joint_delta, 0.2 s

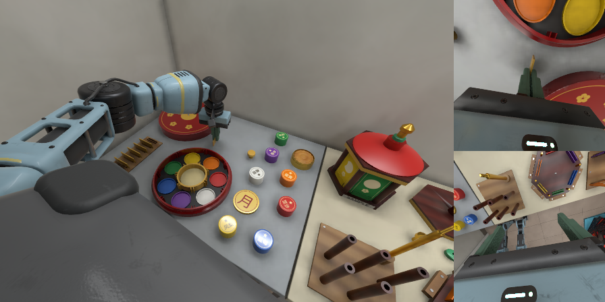R joints 131 64 -85 124 -73 102 -119, 390 -290 282, 1 1 -100, 0 -100 -1, 110. L joints 104 44 -93 61 88 -78 -144, 606 398 40, -1 0 -100, -31 95 0, 2. Torso joints 429. Base. Head 34 46. Camera 169 46 540, 57 39 -72, 56 -83 0

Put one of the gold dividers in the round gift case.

R500499500500500500501500 L532547497592497475545498 B500500500 E499500
